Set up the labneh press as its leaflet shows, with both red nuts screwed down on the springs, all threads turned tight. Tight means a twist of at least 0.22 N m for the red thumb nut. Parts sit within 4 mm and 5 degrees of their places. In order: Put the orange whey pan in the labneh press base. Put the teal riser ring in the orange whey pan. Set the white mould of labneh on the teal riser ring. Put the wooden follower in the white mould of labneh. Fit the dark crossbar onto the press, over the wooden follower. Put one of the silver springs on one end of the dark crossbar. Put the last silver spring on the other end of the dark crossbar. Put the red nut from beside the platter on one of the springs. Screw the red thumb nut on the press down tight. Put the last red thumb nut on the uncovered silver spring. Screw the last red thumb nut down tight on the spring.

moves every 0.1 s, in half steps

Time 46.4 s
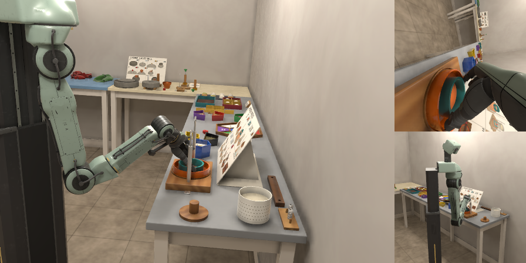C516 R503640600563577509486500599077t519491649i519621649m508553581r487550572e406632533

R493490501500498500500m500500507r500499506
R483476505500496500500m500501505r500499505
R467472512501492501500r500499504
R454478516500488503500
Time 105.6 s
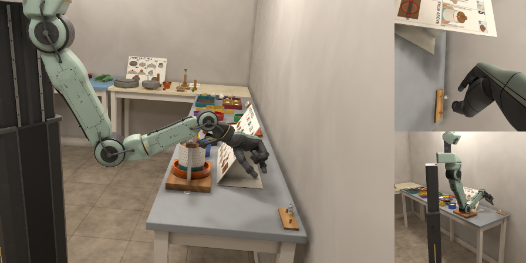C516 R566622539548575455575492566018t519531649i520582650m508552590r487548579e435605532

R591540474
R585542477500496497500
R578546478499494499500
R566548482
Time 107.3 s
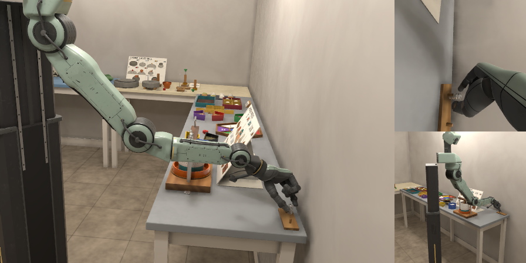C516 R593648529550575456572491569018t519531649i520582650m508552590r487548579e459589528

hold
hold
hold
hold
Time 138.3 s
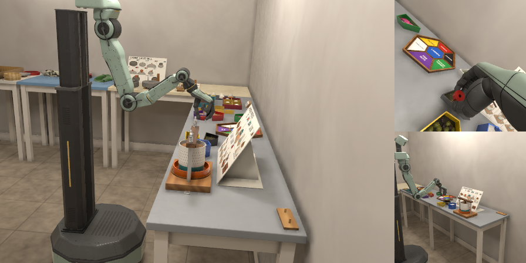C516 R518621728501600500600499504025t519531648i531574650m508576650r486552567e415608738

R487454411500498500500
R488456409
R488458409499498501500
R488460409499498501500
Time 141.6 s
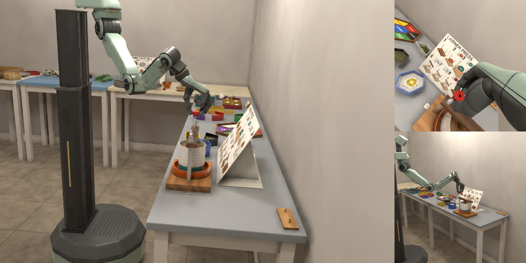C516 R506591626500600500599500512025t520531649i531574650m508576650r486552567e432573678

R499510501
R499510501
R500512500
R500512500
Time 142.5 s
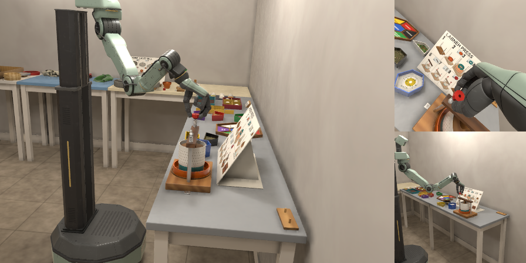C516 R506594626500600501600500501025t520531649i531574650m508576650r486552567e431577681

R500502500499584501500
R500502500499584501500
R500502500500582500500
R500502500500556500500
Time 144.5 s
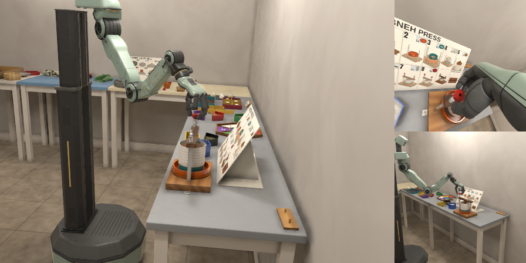C516 R505593627500600500575500434039t519527649i531584650m508585650r486548578e431586693

R472498485500492500500
R462500475500488500500r500500501
R452500479500488500500i499495500
R453500497500486500500i498492499
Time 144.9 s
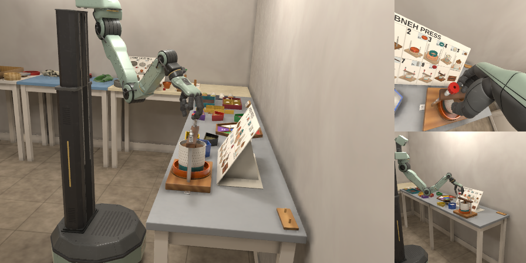C516 R498593623500600500580500440041t519528649i532591651m508584650r486548580e427587691

R465500522501486501500i499490499
R485500539501486501500i499491499
R509502547501484501500
R526502550500484500500i501499500
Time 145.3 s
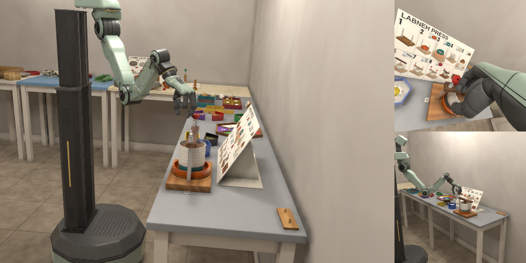C516 R493593628500600500586500448034t519528649i529576649m508584650r486548580e424590693

R530504546500484500500i502504501
R536508541501484501500i502505501
R546508528503484503500i501504500m502510503
R548510507503484503500i500504500m502513504
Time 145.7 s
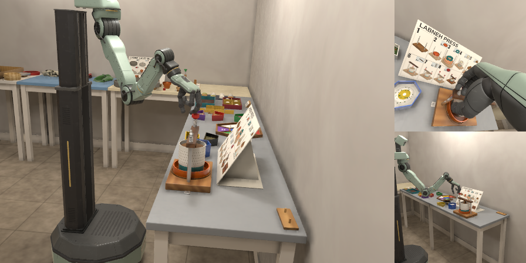C516 R500592637501600499590499457032t519528649i531582650m508575647r486548580e427590695

R537510478501484501500m501514504
R518506455501486501500m500511503
R497500448501486499500m499501500
R486496450500486497500
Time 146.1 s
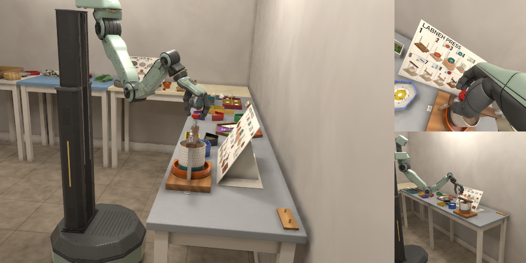C516 R505594629499600500595501468040t519528649i531584650m509590651r486548580e429584689

R483496453499486499500m499495499
R480500456500488500500m500495499
R468500461500488500500i499494499
R458500476500486500500i499492499
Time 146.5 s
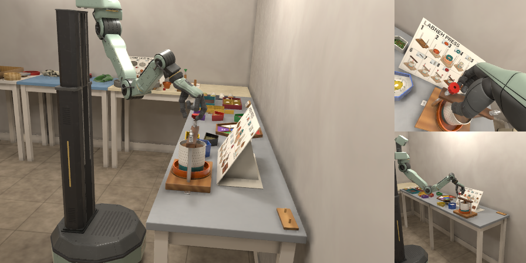C516 R500594620500600500598500478041t519528649i531590650m508585650r486548580e427580682

R457500505500486500500i499491499
R469498532500486500500i499491499
R489500546500486500500i500493499
R504502554500484500500
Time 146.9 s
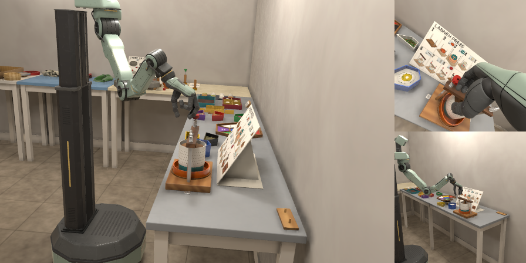C516 R493593623501600500599499488034t519528649i529577649m508584650r486548580e423583683

R511504553500484503500i502503501
R517506550503484503500i501505501m501503501
R530508543503484503500i501505501m502510503
R540510525501484501500m502513504
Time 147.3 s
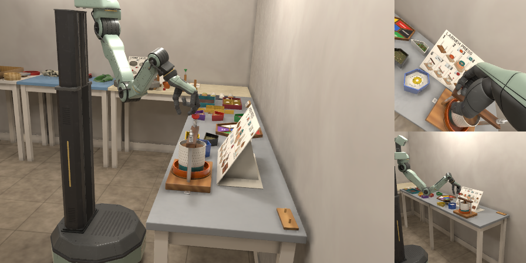C516 R496592633501600499600499498031t519528649i531582650m508574646r486548580e425585686

R544510497501484501500i500502500m501515505
R539508468501486501500m500514505
R522502451501486501500m500509503
R507500455500490500500m499502501
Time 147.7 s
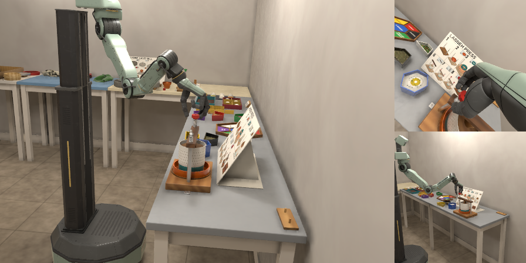C516 R504594628499600500600501510040t519528649i531584650m509591652r486548580e429578681

R501496477m499495498
R500498497499498499500m499493498
hold
Ri499497500m500496499
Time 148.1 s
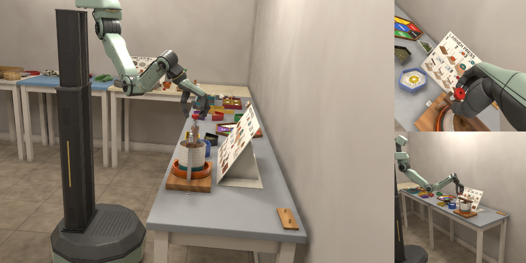C516 R504594626500600500599500512040t519528649i531586650m508587651r486548580e430575679

R497498489i499497500
R497498465m500497499
R491498447
R474500450i498492499
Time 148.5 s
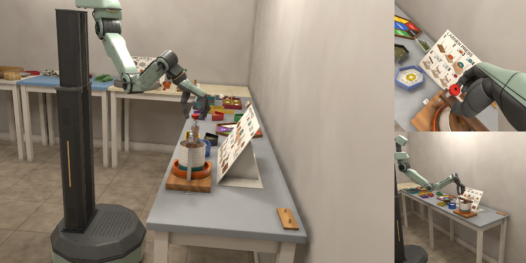C516 R504594620500600500599500513040t519528649i531589651m508583650r486548580e430571675

R457502469i499491498m500501500
R449500502
R461498532i500501500
R487500551i501503501
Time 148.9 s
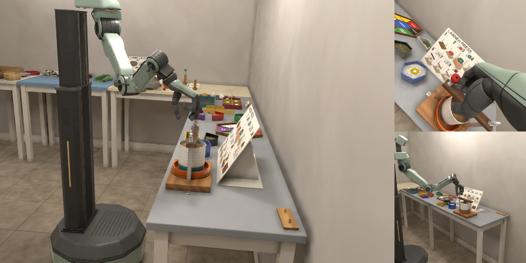C516 R494594618501600500599499512036t519528649i530581649m508584650r486548580e425575676

R506502555i501503501
R508504561i502506501
R514506564i501507501
R532508560i500503500m502510504
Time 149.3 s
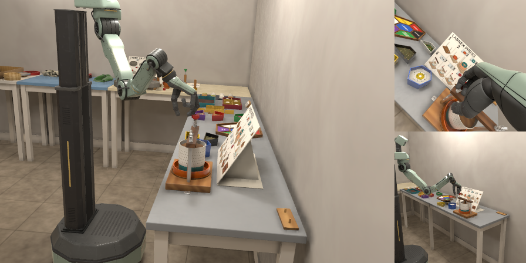C516 R494593629501600499599499511033t519528649i531584650m507575646r486548580e424582682

R549510537i499500500m502513505
R552510500i500499500m502513505
R538504467i500499500m500503500
R510500449m499498499
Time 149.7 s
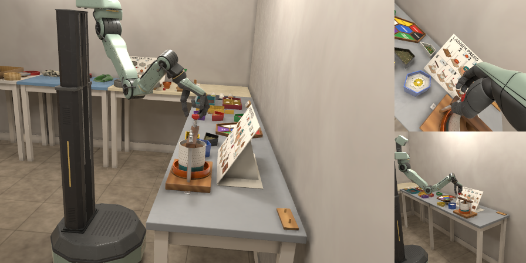C516 R504594631500600500599500512039t519528649i531584650m509588651r486548580e429579683

R494496445m499496499
R497496445
R494498445m500495499
R476500448i499493499m500499499
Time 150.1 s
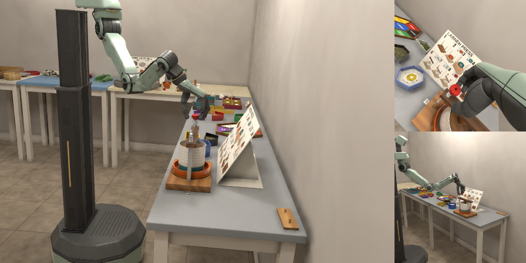C516 R504594620500600500599500513040t519528649i532590651m508584650r486548580e430571675

R458500468i499492499
R449498502i499494499
R458498531i500499500
R486500549i500502500
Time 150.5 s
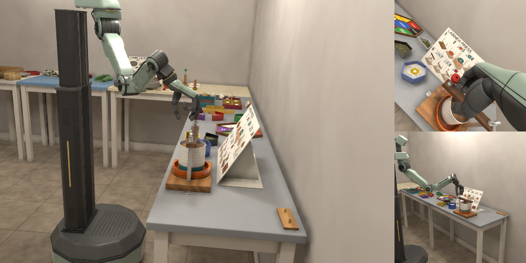C516 R494594618501600500599499512036t519528649i530582650m508584650r486548580e425575676

R507502557
R510504562i501506501
R514508564i501507501
R531510559i500502500m502510504
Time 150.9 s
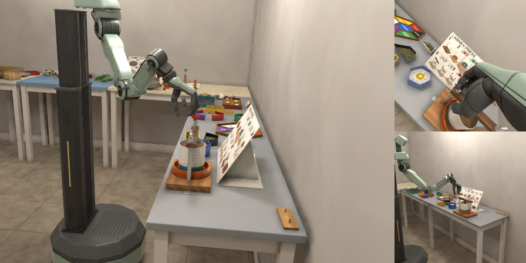C516 R494593629501600499599499511033t519528649i531585650m507575646r486548580e424582682

R549510537m502513505
R554508499i500499500m501513505
R538504467m500503501
R508500451m499498499
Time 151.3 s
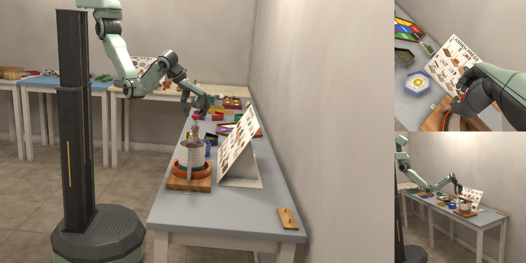C516 R504595631500600500599500512040t519528649i531585650m509588651r486548580e429579683

R493496446m499496498
R497496445
R494498445i499497500m500495499
R477500447i498493499m500498500
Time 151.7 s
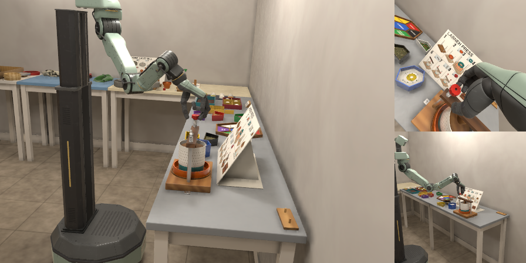C516 R504594620500600500599500513041t519528649i532590651m508585650r486548580e430571675

R458500468i499492499
R449498502i499494499m500501500
R460498533i500499500m500501500
R486500549i500502500
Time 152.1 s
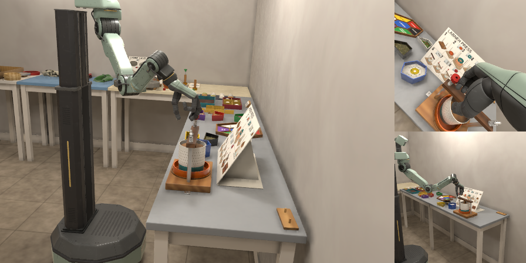C516 R494594618501600500599499512036t519528649i530581650m508584650r486548580e425575676

R506502555
R508504561
R514508564i502507501
R532508560i501503501m502510504
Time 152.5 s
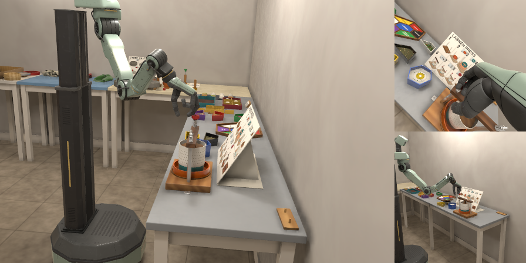C516 R494593629501600499599499511033t519528649i531584650m507574646r486548580e424582682

R549510539i500500501m502513505
R554510501i500499500m501513504
R539504466m500503500
R510498449m499498499
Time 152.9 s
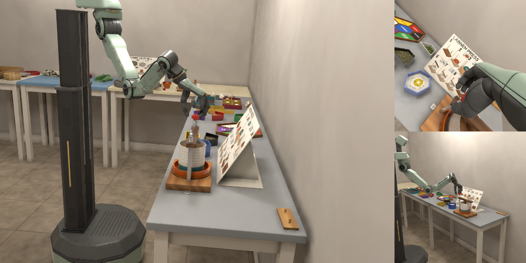C516 R504595631500600500599500512039t519528649i531584650m509588651r486548580e429579683

R493496455m499496499
R493496479
Rm500495499
Ri499497499m500494498
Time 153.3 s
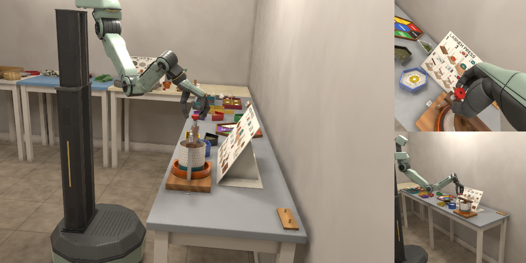C516 R504594626500600500599500513040t519528649i532586650m508588651r486548580e429576679

Ri499497499m500494498
R500498497t500502500i499499500m500497499
R511498500t500504500i499500500m500498499
R517498503t500504500
